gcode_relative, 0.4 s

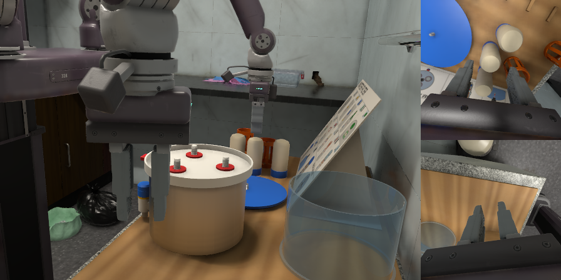R 470 -387 204, 0 -1 -100, -94 -33 0, 26. L 475 264 150, 0 1 -100, -19 98 1, 58. Base. Camera 636 -704 375, -28 92 -27, 95 30 4

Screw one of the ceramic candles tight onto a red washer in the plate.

T2 G91 G1 X1.1 Y-0.5 Z-19.4 A-0.5 B-0.1 C-0.5 S58.5
